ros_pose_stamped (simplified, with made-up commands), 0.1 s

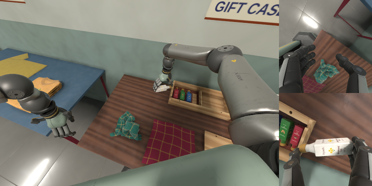R 644 -323 945, -3 -1 -100, -1 100 -1, 126, tips 0 -78 144, 23 77 145, 0 77 145, -23 71 148. L 410 302 1016, -1 0 -100, 100 -1 -1, 56, tips 0 38 145, 23 -36 146, 0 -36 146, -23 -36 146. Base. Head -12 50. Camera 132 -15 1543, 63 -13 -77, -21 -98 0
right_pose: {position: {x: 0.6443, y: -0.3226, z: 0.9455}, orientation: {x: 0.005, y: -1.000, z: 0.005, w: 0.017}}
right_gripper: {position: 0.1261}
right_thumb: {thumb_x: 0.0000, thumb_y: -0.0780, thumb_z: 0.1435}
right_index: {index_x: 0.0230, index_y: 0.0770, index_z: 0.1447}
right_middle: {middle_x: 0.0000, middle_y: 0.0772, middle_z: 0.1446}
right_ring: {ring_x: -0.0230, ring_y: 0.0712, ring_z: 0.1475}
left_pose: {position: {x: 0.4103, y: 0.3017, z: 1.0161}, orientation: {x: -0.711, y: -0.704, z: 0.002, w: 0.003}}
left_gripper: {position: 0.0558}
left_thumb: {thumb_x: 0.0000, thumb_y: 0.0379, thumb_z: 0.1451}
left_index: {index_x: 0.0230, index_y: -0.0356, index_z: 0.1464}
left_middle: {middle_x: 0.0000, middle_y: -0.0356, middle_z: 0.1464}
left_ring: {ring_x: -0.0230, ring_y: -0.0356, ring_z: 0.1464}
base: {forward: 0.0000, left: 0.0000, turn_left: 0.000}
head: {pan: -0.210, tilt: 0.871}

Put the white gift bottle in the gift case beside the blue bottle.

right_pose: {position: {x: 0.6287, y: -0.3725, z: 0.9424}, orientation: {x: 0.093, y: -0.995, z: 0.013, w: 0.032}}
right_gripper: {position: 0.1226}
right_thumb: {thumb_x: 0.0000, thumb_y: -0.0653, thumb_z: 0.1489}
right_index: {index_x: 0.0230, index_y: 0.0675, index_z: 0.1484}
right_middle: {middle_x: 0.0000, middle_y: 0.0663, middle_z: 0.1486}
right_ring: {ring_x: -0.0230, ring_y: 0.0716, ring_z: 0.1476}
left_pose: {position: {x: 0.4101, y: 0.3014, z: 1.0147}, orientation: {x: -0.711, y: -0.704, z: 0.001, w: 0.003}}
left_gripper: {position: 0.0553}
left_thumb: {thumb_x: 0.0000, thumb_y: 0.0380, thumb_z: 0.1452}
left_index: {index_x: 0.0230, index_y: -0.0359, index_z: 0.1465}
left_middle: {middle_x: 0.0000, middle_y: -0.0359, middle_z: 0.1465}
left_ring: {ring_x: -0.0230, ring_y: -0.0359, ring_z: 0.1465}
base: {forward: 0.0002, left: 0.0001, turn_left: 0.000}
